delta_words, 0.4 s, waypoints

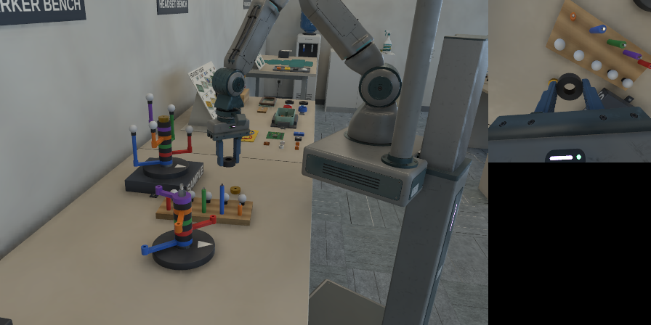R -33 424 1064, 1 100 1, -88 1 -47, 40. Base. Camera 563, 1 37 93, 100 -3 0

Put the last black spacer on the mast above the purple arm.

R left 54 up 41 near 128 ccw 2 close 10 B500500500
